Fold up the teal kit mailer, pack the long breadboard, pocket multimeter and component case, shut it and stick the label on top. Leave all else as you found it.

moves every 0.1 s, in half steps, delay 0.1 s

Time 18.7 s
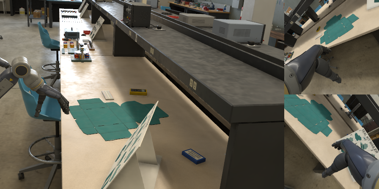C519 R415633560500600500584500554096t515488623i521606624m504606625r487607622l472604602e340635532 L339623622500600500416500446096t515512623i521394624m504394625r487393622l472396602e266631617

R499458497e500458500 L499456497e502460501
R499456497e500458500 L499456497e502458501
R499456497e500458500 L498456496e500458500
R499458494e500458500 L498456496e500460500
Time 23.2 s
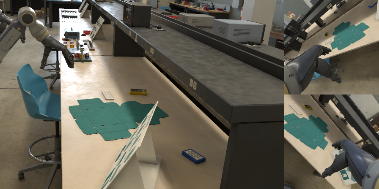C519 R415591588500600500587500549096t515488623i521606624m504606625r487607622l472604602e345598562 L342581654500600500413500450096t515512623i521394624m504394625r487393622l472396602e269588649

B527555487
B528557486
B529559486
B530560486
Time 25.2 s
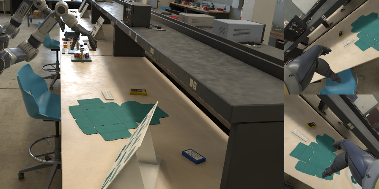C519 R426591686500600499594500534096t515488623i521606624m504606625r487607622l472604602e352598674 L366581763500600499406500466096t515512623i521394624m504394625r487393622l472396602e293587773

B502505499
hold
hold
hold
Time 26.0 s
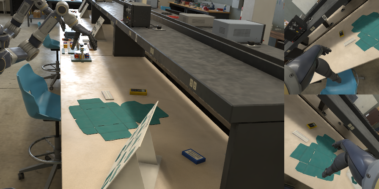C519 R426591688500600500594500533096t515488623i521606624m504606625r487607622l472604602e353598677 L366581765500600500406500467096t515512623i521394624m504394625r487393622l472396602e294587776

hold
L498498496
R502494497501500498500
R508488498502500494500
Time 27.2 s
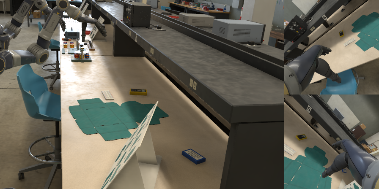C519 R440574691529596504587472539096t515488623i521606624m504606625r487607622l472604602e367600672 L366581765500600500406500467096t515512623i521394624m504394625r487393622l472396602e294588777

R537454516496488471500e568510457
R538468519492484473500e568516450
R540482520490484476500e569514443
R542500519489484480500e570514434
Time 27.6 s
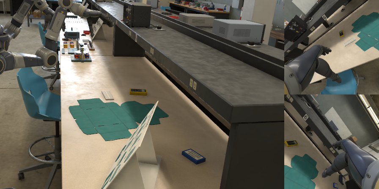C519 R450566695549587503575456550096t515488623i521606624m504606625r487607622l472604602e382602663 L366581765500600500406500467096t515512623i521394624m504394625r487393622l472396602e294588777

R545520519486482485500e566512429
R550544512484484491500e562516421
R554564503484486499500e556512419
R557586491483486508500e549512415
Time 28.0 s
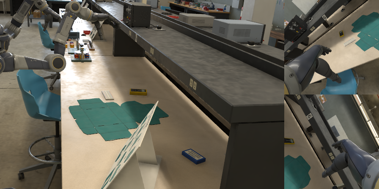C519 R461572699556583499565457563096t515488623i521606624m504606625r487607622l472604602e396605647 L366581765500600500406500467096t515512623i521394624m504394625r487393622l472396602e294588777

R557602476484490513500e545510407
R559618460486494517500e539510405
R559626443489498524500e529510406
R555632426491502528500e523504407
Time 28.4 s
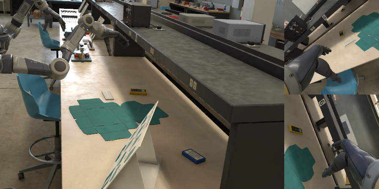C519 R474596693547588491564473572096t515488623i521606624m504606625r487607622l472604602e406607628 L366581765500600500406500467096t515512623i521394624m504394625r487393622l472396602e294588777

R550634413494506530500e514506405
R544630401498510530500e508508414
R536624394503514531500e503504417
R527616390503516531500e497502423
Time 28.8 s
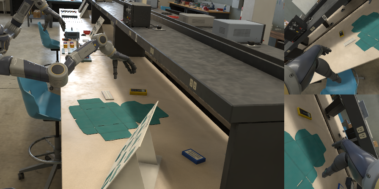C519 R484626674526595485572491568096t515488623i521606624m504606625r487607622l472604602e410608608 L366581765500600500406500467096t515512623i521394624m504394625r487393622l472396602e294588777

R518606389504518529500e494500431
R510596393506520526500e491502436
R506584400509522523500e491502446
R503572407508520520500e488504453
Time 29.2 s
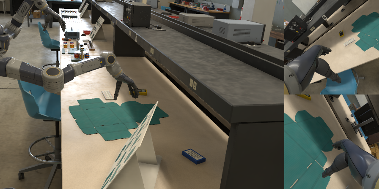C519 R487649651503599486582506557096t515488623i521606624m504606625r487607622l472604602e409609591 L366581765500600500406500467096t515512623i521394624m504394625r487393622l472396602e294588777

R499560417506518516500e490502462
R495550429505516513500e491500467
R495538443505514511500e493498475
R495526458504510508500e494502484
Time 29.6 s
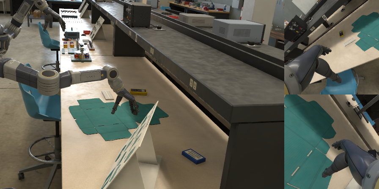C519 R487662634489599491588514546096t515488623i521606624m504606625r487607622l472604602e406609581 L366581765500600500406500467096t515512623i521394624m504394625r487393622l472396602e294588777

R497516473502506504500e497504493
R497508486e502504501
R498500496500502500500e501500503
hold
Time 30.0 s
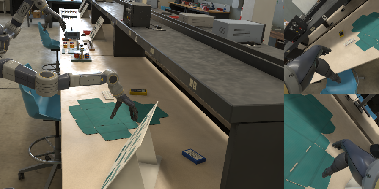C519 R487665629486599493589516542096t515488623i521606624m504606625r487607622l472604602e405609578 L366581765500600500406500467096t515512623i521394624m504394625r487393622l472396602e294588777

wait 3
R497498498
hold
R497498498
hold
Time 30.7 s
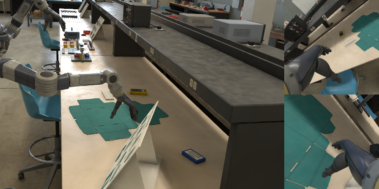C519 R486665629486599493589516542096t515488623i521606624m504606625r487607622l472604602e405609578 L366581765500600500406500467096t515512623i521394624m504394625r487393622l472396602e294588777

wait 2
L504500498498500499500
L516502499496500499500
L533504501492500497500
R498498499 L552510502488500496500
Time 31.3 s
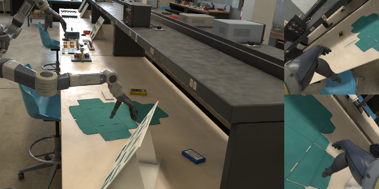C519 R486665629486599493589515542096t515488623i521606624m504606625r487607622l472604602e405609577 L369582765500600497406499467096t515512623i521394624m504394625r487393622l472396602e295588777

L572518501485500497500
L589524498482500498500
L604534494480498498500
L617546488480496498500
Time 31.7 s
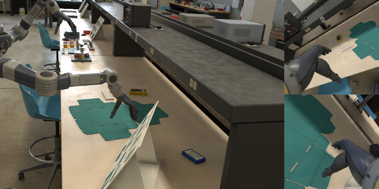C519 R486665629486599493589516542096t515488623i521606624m504606625r487607622l472604602e405609578 L386586765502599485406497467096t515512623i521394624m504394625r487393622l472396602e306591777

L627560481482494502500
L633576473485494504500e590518475
L635590462487494505500
L632602450492494509500
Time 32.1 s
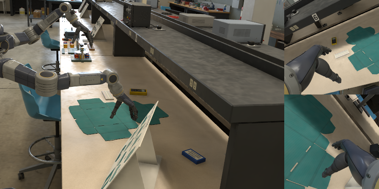C519 R486665629486599493589515542096t515488623i521606624m504606625r487607622l472604602e405609577 L415601760500596471407489464096t515512623i521394624m504394625r487393622l472396602e325595773

L624612440498494511500
L613620435503494509500e591526439
R496498499 L599624430507494507500e580524436
L583620429512496508500e576524428
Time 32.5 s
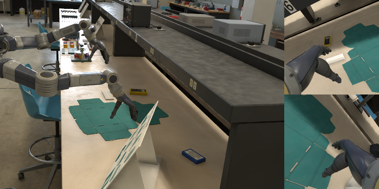C519 R486665629486599493589516542096t515488623i521606624m504606625r487607622l472604602e405609577 L442626747492595469410480461096t515512623i521394624m504394625r487393622l472396602e346601762

L569612431515498506500e568526426
L554602435518500505500e555524426
L542590442519500504500e546520430
L532576449519502501500e539514437
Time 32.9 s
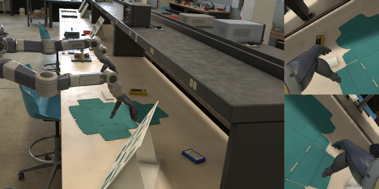C519 R486665629486599494589516542096t515488623i521606624m504606625r487607622l472604602e405609577 L456651733486597480412479458096t515512623i521394624m504394625r487393622l472396602e360606747

L523562460517502500500
L514546469513502499500
L509532477508502498500
L505518486506502499500
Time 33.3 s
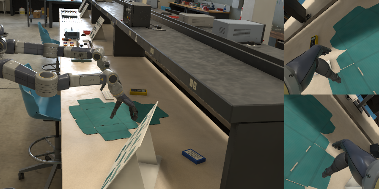C519 R486665629486599494589515542096t515488623i521606624m504606625r487607622l472604602e405609577 L462663725485599491411483458096t515512623i521394624m504394625r487393622l472396602e367609735

hold
L497500501501500498500
hold
hold
